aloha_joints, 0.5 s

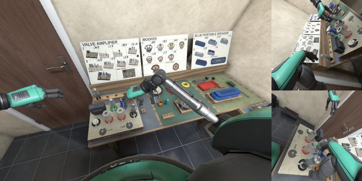R joints 20 38 -28 123 62 -80 -24, 373 -82 172, 2 0 -100, 32 95 1, 61, tips 15 8 124, 24 85 125, 6 85 125, -10 40 66, -21 39 60. L joints -6 50 17 115 88 -65 -68, 450 313 235, 48 -5 -88, -33 92 -23, 77, tips 15 0 124, 24 -91 126, 6 -94 125, -10 -40 66, -21 -39 59. Torso joints 365. Base. Head -14 46. Camera 89 -20 602, 66 -17 -73, -25 -97 1
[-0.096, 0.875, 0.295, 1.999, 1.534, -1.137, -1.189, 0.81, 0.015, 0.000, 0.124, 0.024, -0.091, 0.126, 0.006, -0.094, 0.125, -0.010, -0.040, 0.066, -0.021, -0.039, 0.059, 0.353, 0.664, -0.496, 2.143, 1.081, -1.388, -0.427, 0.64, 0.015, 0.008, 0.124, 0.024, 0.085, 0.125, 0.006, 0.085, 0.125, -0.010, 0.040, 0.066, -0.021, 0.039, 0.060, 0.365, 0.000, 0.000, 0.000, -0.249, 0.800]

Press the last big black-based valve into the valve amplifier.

[0.435, 0.778, -0.286, 1.774, 1.196, -1.153, -0.709, 0.68, 0.015, -0.006, 0.124, 0.024, -0.087, 0.126, 0.006, -0.087, 0.125, -0.010, -0.040, 0.066, -0.021, -0.039, 0.060, 0.241, 0.819, -0.199, 2.284, 1.215, -1.330, -0.547, 0.64, 0.015, 0.008, 0.124, 0.024, 0.085, 0.125, 0.006, 0.085, 0.125, -0.010, 0.040, 0.066, -0.021, 0.039, 0.060, 0.365, 0.000, 0.000, 0.000, -0.250, 0.798]
